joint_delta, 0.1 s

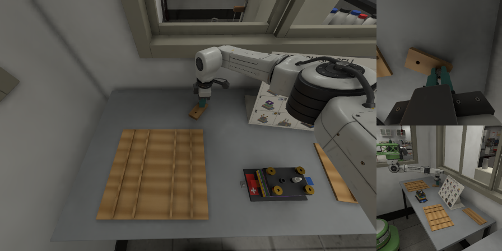R joints 14 81 -105 46 -86 73 119, 945 141 33, 0 0 -100, 100 5 0, 12. Torso joints 468. Base. Camera 511 197 524, 52 2 -85, 3 -100 0

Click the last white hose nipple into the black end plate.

R507513502517503509508488 B500500500
